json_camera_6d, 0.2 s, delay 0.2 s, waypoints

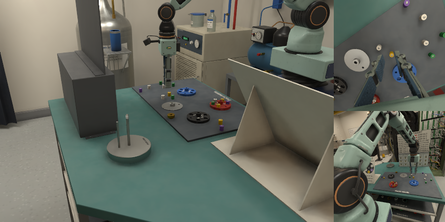R 2 -125 1243, 1 91 41, -14 -41 90, 29. Base. Camera 470, 0 -91 -41
{"arm": {"position": [0.002, -0.125, 1.243], "rotation": [-0.990, 0.064, -0.123, -0.139, -0.408, 0.902], "gripper": 0.029}, "base": [0.000, 0.000, 0.000]}

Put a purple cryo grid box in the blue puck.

{"arm": {"position": [-0.089, -0.139, 1.281], "rotation": [-0.954, 0.125, -0.271, -0.298, -0.395, 0.869], "gripper": 0.029}, "base": [0.000, 0.001, 0.000]}
